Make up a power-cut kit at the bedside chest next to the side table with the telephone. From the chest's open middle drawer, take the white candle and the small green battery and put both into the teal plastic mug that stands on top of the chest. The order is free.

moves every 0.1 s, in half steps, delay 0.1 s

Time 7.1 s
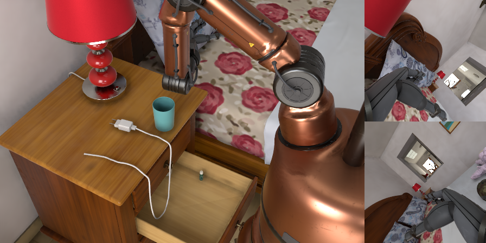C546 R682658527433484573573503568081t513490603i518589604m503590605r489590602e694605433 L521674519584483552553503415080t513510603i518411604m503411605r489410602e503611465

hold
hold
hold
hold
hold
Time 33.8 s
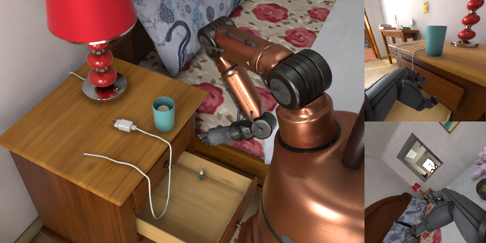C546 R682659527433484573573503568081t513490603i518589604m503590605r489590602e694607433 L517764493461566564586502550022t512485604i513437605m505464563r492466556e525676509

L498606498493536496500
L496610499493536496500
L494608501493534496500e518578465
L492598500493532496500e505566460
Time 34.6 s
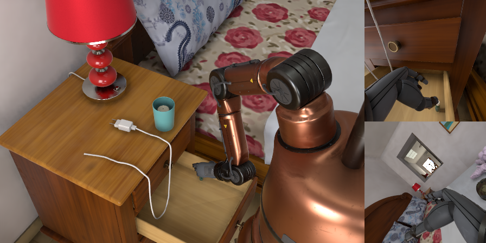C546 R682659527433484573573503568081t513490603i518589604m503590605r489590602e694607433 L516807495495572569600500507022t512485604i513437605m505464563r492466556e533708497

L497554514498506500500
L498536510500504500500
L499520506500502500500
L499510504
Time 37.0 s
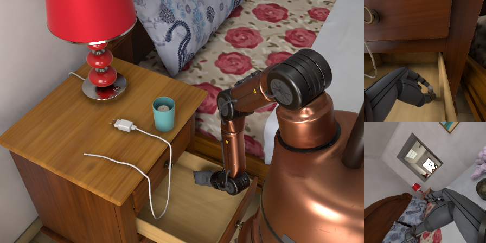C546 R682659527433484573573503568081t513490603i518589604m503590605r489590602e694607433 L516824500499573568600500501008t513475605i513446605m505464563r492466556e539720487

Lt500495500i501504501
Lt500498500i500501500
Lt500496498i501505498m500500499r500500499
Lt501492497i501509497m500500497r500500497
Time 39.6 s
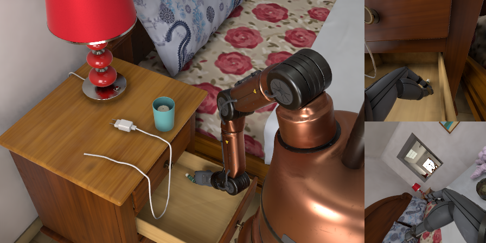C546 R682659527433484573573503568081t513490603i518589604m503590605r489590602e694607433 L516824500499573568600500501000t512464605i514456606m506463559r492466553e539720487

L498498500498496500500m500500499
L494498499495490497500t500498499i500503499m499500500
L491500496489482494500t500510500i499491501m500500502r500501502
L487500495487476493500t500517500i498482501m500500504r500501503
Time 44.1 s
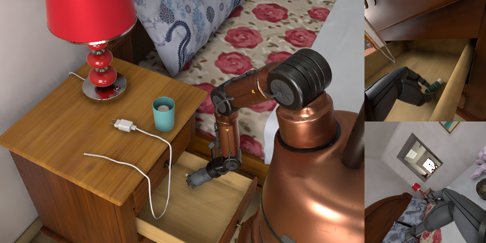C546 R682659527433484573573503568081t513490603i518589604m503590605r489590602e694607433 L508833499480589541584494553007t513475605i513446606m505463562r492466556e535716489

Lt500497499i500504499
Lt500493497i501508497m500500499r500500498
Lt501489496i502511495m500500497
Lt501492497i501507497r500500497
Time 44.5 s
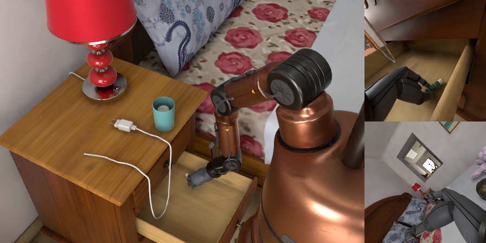C546 R682659527433484573573503568081t513490603i518589604m503590605r489590602e694607433 L508833499480589541584494553004t513473605i513450606m505463562r492466556e535716489

Lt501495499i500504499m500500497
Lm500500497r500500498
Lr500500498
L500498500
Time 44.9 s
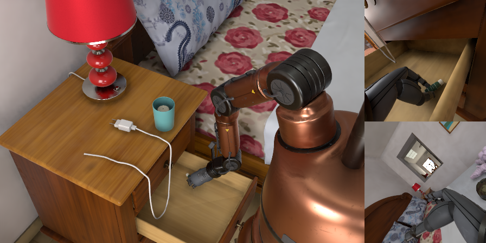C546 R682659527433484573573503568081t513490603i518589604m503590605r489590602e694607433 L508833499480589542584494553003t513472604i513449606m505463559r492466553e535716489

L500490500
L500476500498502500500
L500452502494504499500
L502430500492506500500
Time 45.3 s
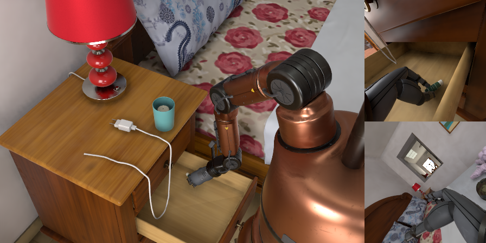C546 R682659527433484573573503568081t513490603i518589604m503590605r489590602e694607433 L508830499480589541585494553003t513472605i513449606m505463557r492466551e534714491

L505412497492506500500i501506498r500499499
L510400492490506498500t501494498i501507498m500500499
L512402490484510499500t501493498
L515410487476516497500t501491497i501508497m500500498r500499498
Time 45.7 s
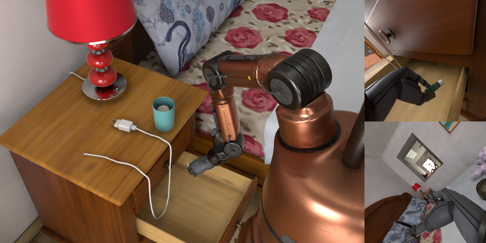C546 R682659527433484573573503568081t513490603i518589604m503590605r489590602e694607433 L509812498483592536587497549003t513473605i513450606m505463557r492465550e528697502

L518408483472518496500i501509497m500500498
L520400482472516498500t502490497i502510497m500500498
L520396482472518498500m500500498r500499498e506404528
L518396481470518496500e508402520
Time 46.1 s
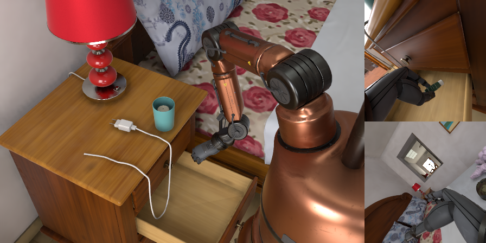C546 R682659527433484573573503568081t513490603i518589604m503590605r489590602e694607433 L513792494488597520592504539003t513472604i513450605m505463555r492464549e528677510

L514396481470518496500t501490497m500499498e513398517
L512396484468520497500e522394513
L507400485468520497500e521394505
L503404488468520497500e521396496
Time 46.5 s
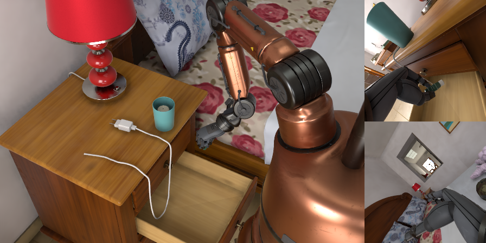C546 R682659527433484573573503568081t513490603i518589604m503590605r489590602e694607433 L517769489492600499597508523003t513472604i514450606m505462553r492464547e530655514

L498412489468520497500e519406488
L493416492468520497500
L489414495470520498500
L482410496470518498500
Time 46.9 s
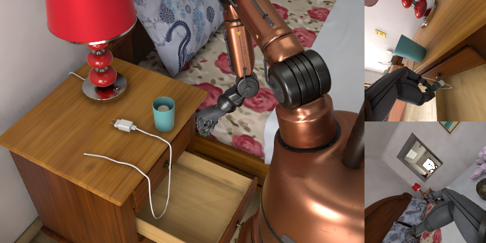C546 R682659527433484573573503568081t513490603i518589604m503590605r489590602e694607433 L517752486492598480599509509003t513472604i514450606m505462553r492464547e535634512

L472406498472516496500
L459404501472516496500
L443410508472518498500t502491498i501509497
L432420514472518498500t502490497i501510496
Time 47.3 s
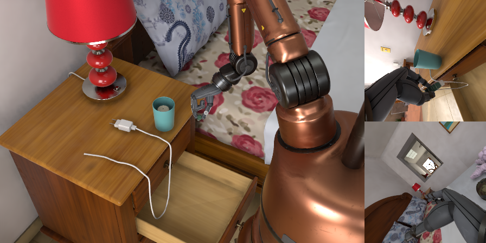C546 R682659527433484573573503568081t513490603i518589604m503590605r489590602e694607433 L511729485491591459599507492003t513472604i514450606m505462553r492464547e537612501

L426436519474516496500
L426452521476514497500
L434474520480512498500t502491497i501508497
L449494518486510499500t502492498i501507498
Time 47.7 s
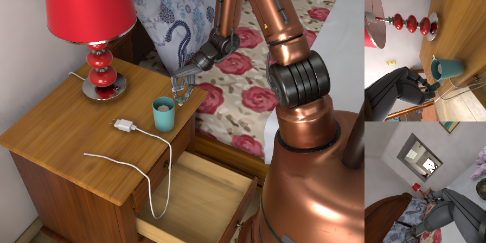C546 R682659527433484573573503568081t513490603i518589604m503590605r489590602e694607433 L497716488487583446598502481003t513472604i513450605m506462553r492464547e535602490

L468504514t501495499i500504499m500501501r500501501
L484506509498502500500m500501502r500501502
L493506505t500496499m500501503
L495502503500502502500r500501502
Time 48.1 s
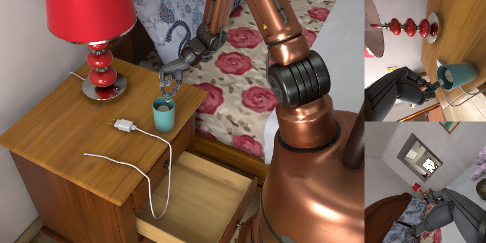C546 R682659527433484573573503568081t513490603i518589604m503590605r489590602e694607433 L488714491485578440597499475004t514472605i513449606m506463553r492464548e534605492

hold
L500500500
hold
hold
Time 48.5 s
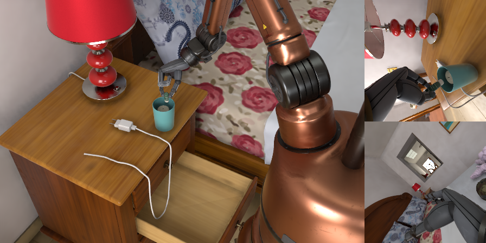C546 R682659527433484573573503568081t513490603i518589604m503590605r489590602e694607433 L487715492484578440597500474003t513472605i513449606m506463556r492465550e533605492

hold
L502502500497500497500
L503504503491500496500
L503510507484500497500
L504514511479502495500
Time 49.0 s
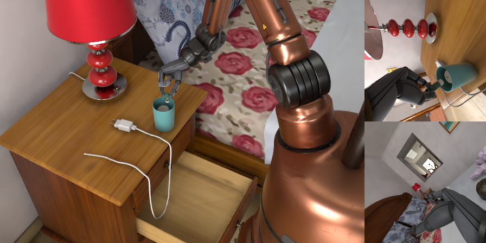C546 R682659527433484573573503568081t513490603i518589604m503590605r489590602e694607433 L487715492485576437597498474003t513472605i513449606m506463556r492465550e533606493

L506514511475502493500e493528523
L506514510475502493500
L504516509479502493500
L504518509481502494500
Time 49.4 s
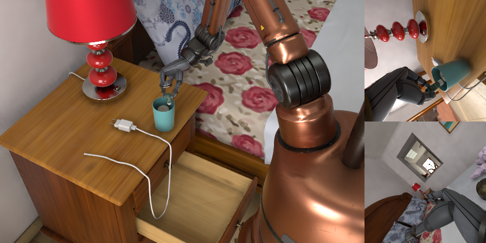C546 R682659527433484573573503568081t513490603i518589604m503590605r489590602e694607433 L488718494487565425596489474003t513472605i513449606m506463556r492465550e533612498

L503518507485500495500
L501516506486500497500
L499512504490502500500
L502510502494502501500
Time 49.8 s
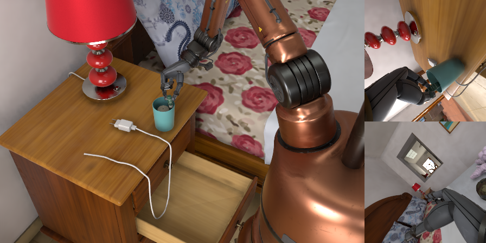C546 R682659527433484573573503568081t513490603i518589604m503590605r489590602e694607433 L489722496489556418595482475003t513472605i513449606m506463556r492465550e532619503

L502508500497500503500
L502508500499500506500
L502508500499500506500t500495498m500500501r500500501
L502510500499500504500
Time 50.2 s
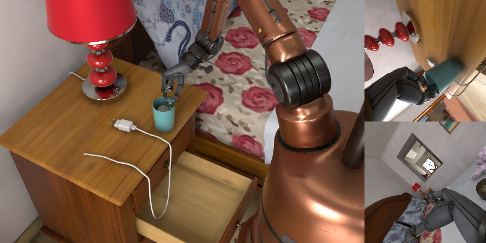C546 R682659527433484573573503568081t513490603i518589604m503590605r489590602e694607433 L489723496487553416596484475003t513472605i513450605m506463556r492465550e533622505

L500508500499500504500
L500504498t501495499i501505498
L500502498500500502500t502494499i501506498r500500499
L500502498t502493499i501507498m500500499r500499498
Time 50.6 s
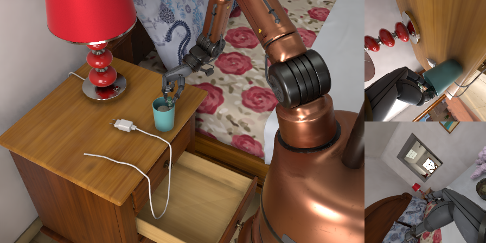C546 R682659527433484573573503568081t513490603i518589604m503590605r489590602e694607433 L489725496486552416596486475002t512472604i513450605m506463556r492465551e534624507

L500502500t502491498i501507498m500500498
Lt502491497i501508497r500499498
Lt502490497i501509497m500500498r500499498
Li501505498m500499498
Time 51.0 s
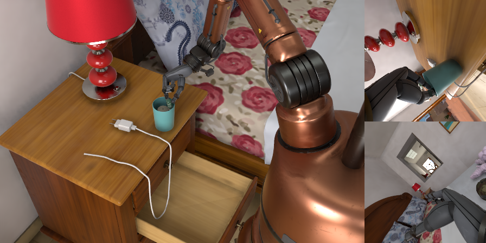C546 R682659527433484573573503568081t513490603i518589604m503590605r489590602e694607433 L489725496485551416596487475000t513466603i514456604m506463555r492464549e534624507

Lt500496499
Lt499501502i499499502m500500509r500503508
hold
Lt500499501r500502507
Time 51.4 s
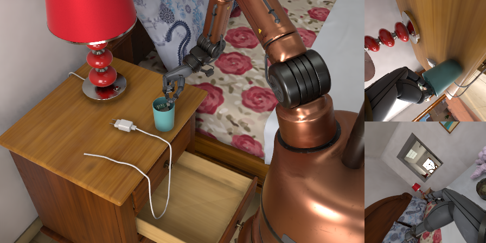C546 R682659527433484573573503568081t513490603i518589604m503590605r489590602e694607433 L489725496485551416596487475000t513466603i514456604m506463554r492464548e534624507

Lt500497500i500503500
Lt501495498i501505498m499500500
Lt501491497i502510497m500500497r500500498
Lt501489496i502511496
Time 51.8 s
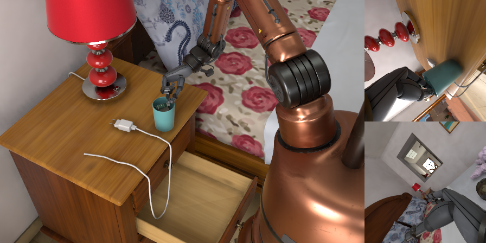C546 R682659527433484573573503568081t513490603i518589604m503590605r489590602e694607433 L489725496485551416596487475000t513466605i514456606m506463563r492466555e534624507

Lt500496499i500504499r500500497
Lm500500497
Lr500500498
Lr500499498
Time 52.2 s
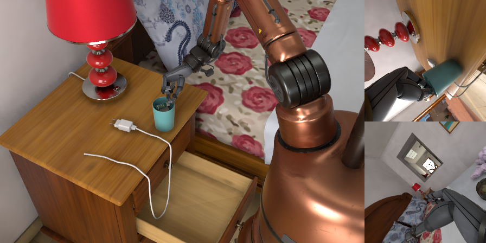C546 R682659527433484573573503568081t513490603i518589604m503590605r489590602e694607433 L489725496485551416596487475000t512465604i514456606m506463559r492466552e534624507

Li501504499
hold
hold
hold
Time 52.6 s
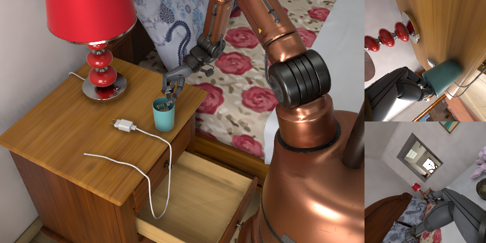C546 R682659527433484573573503568081t513490603i518589604m503590605r489590602e694607433 L489725496485551416596487475000t512465604i514456606m505463557r492465551e534624507

hold
L502490500504500499500
L504480501508500500500t500498499i500501499m500500501r500500501
L508464502515500499500t500511500i499489500m500500503r500501503
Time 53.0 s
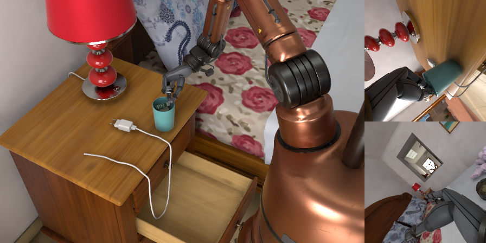C546 R682659527433484573573503568081t513490603i518589604m503590605r489590602e694607433 L490725496486552416596487475000t512465604i514457606m505463557r492465550e534623507

L511454505521500498500t500506500i499494500m500500505r500501505
L511456505529502498500t500516500i498481501
L512466503533502497500t500524500i499475500
L514468503535500497500t500524500i499475500
